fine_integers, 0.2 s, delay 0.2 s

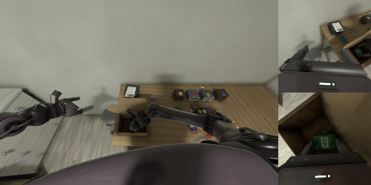R 358 -16 851, 22 26 -94, 77 -64 0, 74. L 476 266 1043, 59 -50 -64, -65 -76 0, 110. Base. Head -10 53. Camera 127 -12 1546, 59 -11 -80, -18 -98 0
35799,-1573,85134,-26821,-12562,-4738,7415,47599,26624,104340,24439,-9034,11477,11000,0,0,0,-1791,9295

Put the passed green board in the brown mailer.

35790,-1554,84152,-26835,-12557,-4715,8929,47616,26650,104317,24438,-9030,11470,11000,0,2,0,-1786,9288
